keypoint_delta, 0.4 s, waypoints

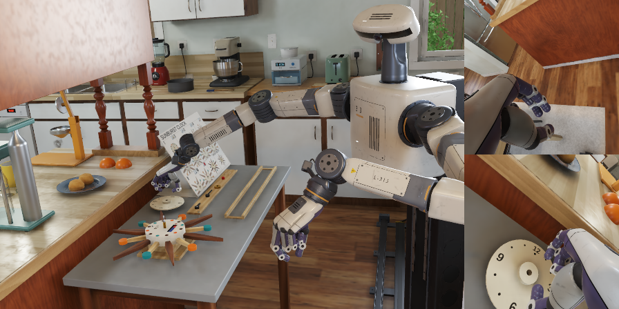R -312 733 1880, -2 100 1, -96 -2 30, 26, tips 16 19 107, 16 75 108, 6 43 74, -10 40 66, -21 39 59. L 93 576 1045, 0 100 0, 95 0 31, 17, tips 15 -31 125, 23 -63 126, 7 -63 125, -10 -41 66, -22 -39 59. Base. Camera 1593, -2 30 95, 100 8 0

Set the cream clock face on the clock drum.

R495544501501501500493499503t500500500i500500500m500500500r500500500l500500500 L501500499495501500503501502m500500500r500500500l500500500 B500500500
